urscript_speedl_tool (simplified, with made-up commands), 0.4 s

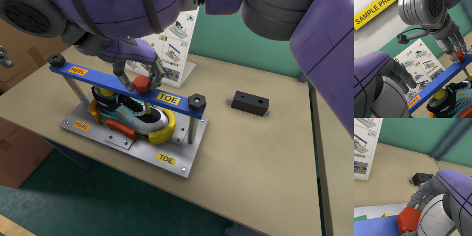R -85 268 295, 0 100 1, 88 0 48, 37, tips 14 20 124, 23 73 126, 4 72 126, -13 65 122. L -310 175 207, 19 94 28, -54 34 -77, 55, tips 15 -12 125, 21 -82 126, 4 -82 125, -13 -82 122. Base. Head 0 54. Camera 491, 0 81 58, 100 0 0

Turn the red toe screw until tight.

right: speedl(in_tool([0.000, 0.001, 0.000, 0.00, 0.00, 0.22]), a=5)
right: rq_move(192)
right: set_thumb([-0.013, -0.095, 0.045])
right: set_index([0.008, 0.060, 0.022])
right: set_middle([-0.001, 0.032, 0.013])
right: set_ring([0.000, 0.000, 0.000])
left: speedl(in_tool([0.000, 0.000, 0.000, 0.00, 0.00, 0.00]), a=5)
left: rq_move(110)
left: set_thumb([0.000, 0.000, 0.000])
left: set_index([0.000, 0.000, 0.000])
left: set_middle([0.000, 0.000, 0.000])
left: set_ring([0.000, 0.000, 0.000])
set_base([0.000, 0.000, 0.000])
set_head([0.00, 0.00])
